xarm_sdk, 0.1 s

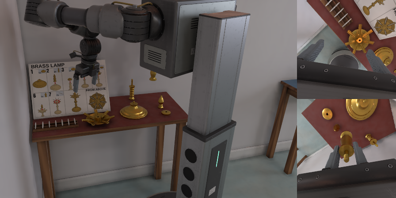R 447 -211 964, 0 0 -100, 69 72 0, 34. L 456 234 944, 24 4 -97, 22 -98 1, 110. Base. Camera -706 910 1496, 66 -62 -42, -67 -74 4
right.set_servo_cartesian([447.0, -210.8, 964.4, 179.8, 0.1, 136.3])
right.set_gripper_position(259)
left.set_servo_cartesian([455.7, 233.8, 943.6, 179.2, -14.3, 13.0])
left.set_gripper_position(850)
base.move(0.0, 0.0, 0.0)

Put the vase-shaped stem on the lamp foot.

right.set_servo_cartesian([447.4, -141.8, 955.3, 179.8, 0.1, 142.8])
right.set_gripper_position(0)
left.set_servo_cartesian([456.0, 234.3, 943.4, 179.1, -14.3, 13.0])
